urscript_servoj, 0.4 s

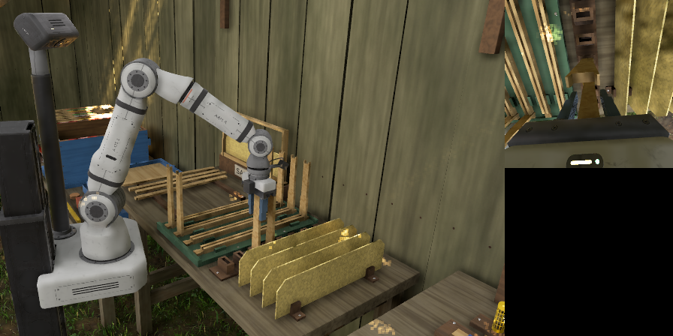R joints 19 15 109 0 56 -35, 501 -152 169, 0 0 -100, 28 -96 0, 42. Torso joints 400. Base. Camera 65 -1247 748, 33 88 -34, 94 -34 3
servoj([0.3341, 0.2555, 1.9086, 0.0027, 0.9745, -0.6168])
rq_move(157)
set_torso([0.400])
set_base([0.000, 0.000, 0.0000])

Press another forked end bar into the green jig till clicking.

servoj([0.3344, 0.2579, 1.9105, 0.0028, 0.9687, -0.6171])
rq_move(250)
set_base([0.000, 0.000, 0.0001])
